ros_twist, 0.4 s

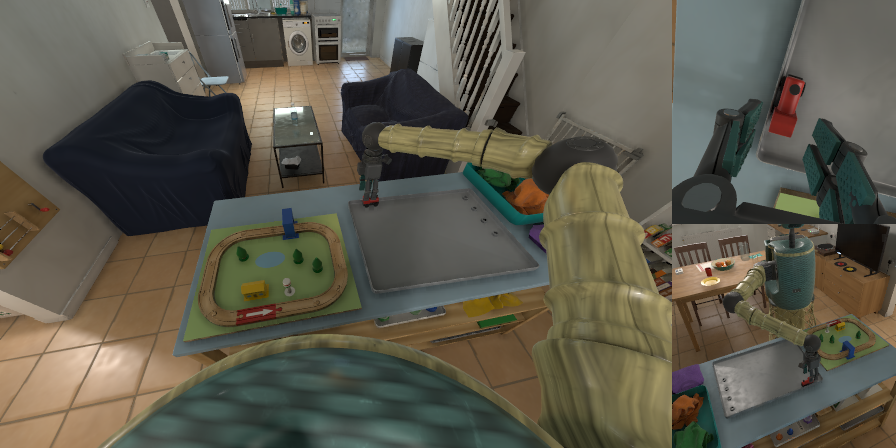R 852 -59 83, 0 1 -100, -97 -26 0, 56. Base. Camera 129 6 661, 68 6 -74, 9 -100 0

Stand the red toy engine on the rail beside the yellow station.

twist: {linear: {x: 0.003, y: 0.002, z: -0.040}, angular: {x: 0.00, y: 0.00, z: -0.02}}
gripper: {position: 0.056}
cmd_vel: {linear: {x: 0.000, y: 0.000}, angular: {z: 0.000}}
